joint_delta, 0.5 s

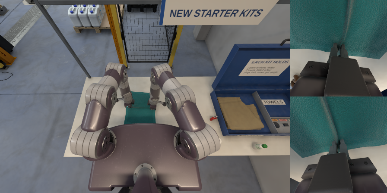R joints -21 79 11 90 -73 0 9, 387 -66 815, 0 0 -100, 99 -11 0, 13. L joints -10 74 21 85 -140 0 53, 404 132 816, 2 0 -100, -99 11 -2, 12. Torso joints 889. Base. Head 0 62. Camera 5 0 1746, 47 0 -88, 0 -100 0

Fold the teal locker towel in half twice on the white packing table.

R502543430532498498500493 L500506498496503500502494 T499 B500500500
